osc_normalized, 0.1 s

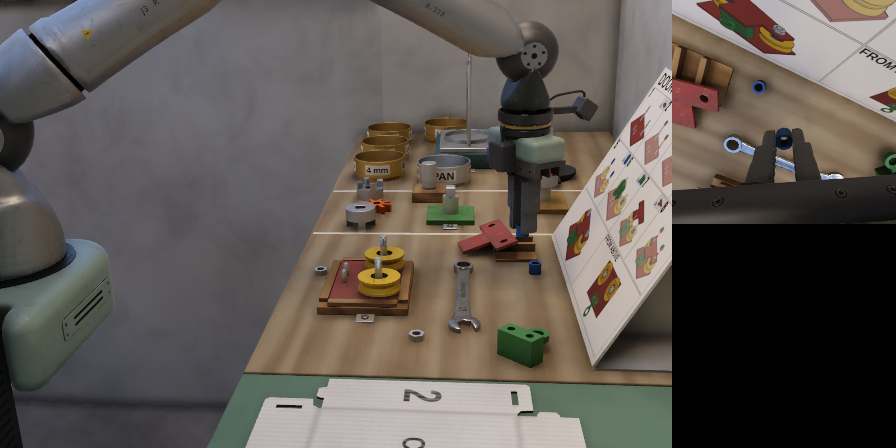R 263 -617 94, 0 -1 -100, -86 -50 0, 16. Camera -811 -531 459, 94 14 -32, 14 -99 -4

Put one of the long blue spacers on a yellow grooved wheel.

[0.014, 0.144, 0.017, 0.000, 0.000, 0.000, 1.00]
